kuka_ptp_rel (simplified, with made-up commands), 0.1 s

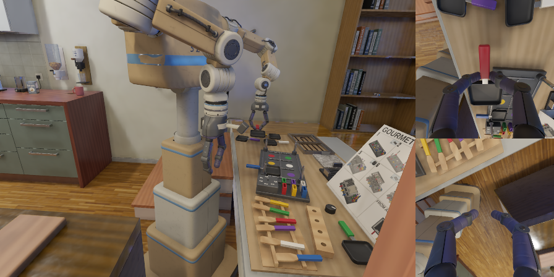R joints 88 44 -110 112 -70 -10 -117, 330 -294 228, 0 0 -100, 7 -100 0, 23, tips 0 -20 146, 0 20 146. L joints 64 67 -111 123 -53 -31 -19, 205 365 146, 1 -3 -100, 91 41 0, 11, tips 0 15 144, 0 -13 145. Torso joints 750. Base. Camera 611 -760 515, -51 78 -35, 83 55 3

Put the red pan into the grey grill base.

L: PTP_REL {A1 -0.14, A2 -1.01, A3 0.60, A4 0.23, A5 -0.49, A6 -0.63, A7 5.31}
L: GRIP(0.0)
